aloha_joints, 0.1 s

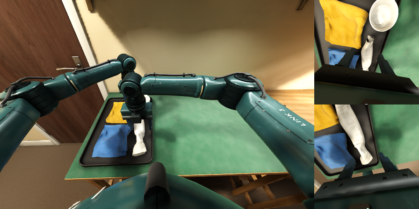R joints 87 3 -90 89 88 -91 -93, 396 70 927, 0 -3 -100, 0 -100 3, 70. L joints 84 24 -82 74 84 -93 -131, 552 119 936, 1 -2 -100, -1 -100 2, 68. Torso joints 376. Base. Head 0 42. Camera 113 0 1310, 74 0 -67, 0 -100 0
[1.469, 0.419, -1.424, 1.289, 1.459, -1.625, -2.289, 0.62, 1.526, 0.046, -1.572, 1.560, 1.528, -1.594, -1.626, 0.64, 0.376, 0.000, 0.000, 0.000, -0.001, 0.731]

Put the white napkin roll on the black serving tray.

[1.514, 0.477, -1.434, 1.343, 1.510, -1.653, -2.288, 0.66, 1.571, 0.097, -1.565, 1.623, 1.573, -1.605, -1.615, 0.67, 0.373, 0.000, 0.000, 0.000, 0.001, 0.732]
